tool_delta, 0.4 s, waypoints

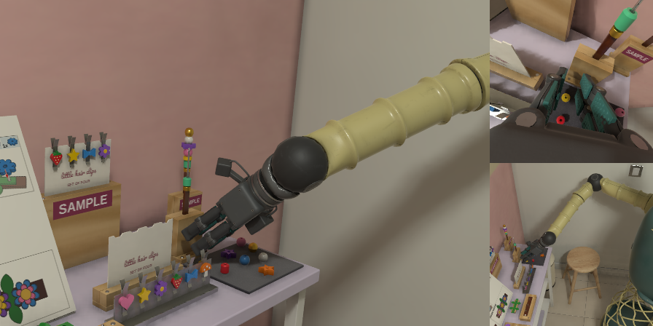R -43 374 983, -63 69 35, 49 0 87, 27. Camera 435, 2 24 97, 100 -8 0

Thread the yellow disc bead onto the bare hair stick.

R484500515500500500500
